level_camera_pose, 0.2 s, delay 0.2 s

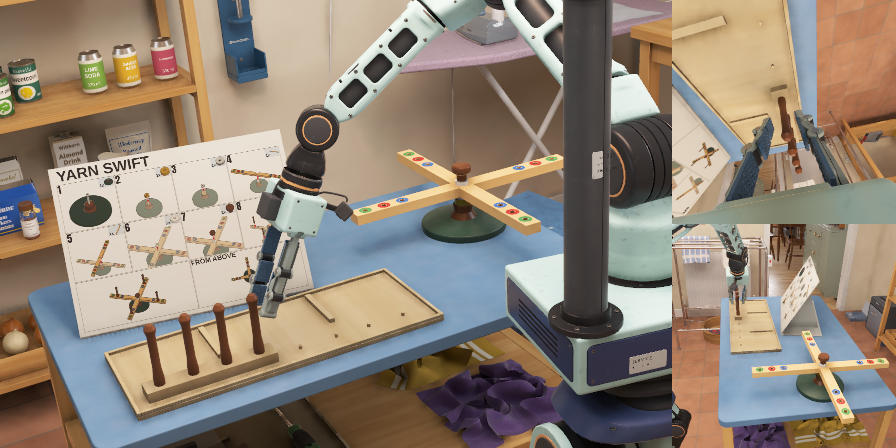R -182 740 1415, -39 90 -19, 46 1 -89, 40. Camera 1677, -4 40 91, 100 9 0
R455685604461590481546501411040

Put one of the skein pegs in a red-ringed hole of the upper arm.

R451693602461590481546501411040
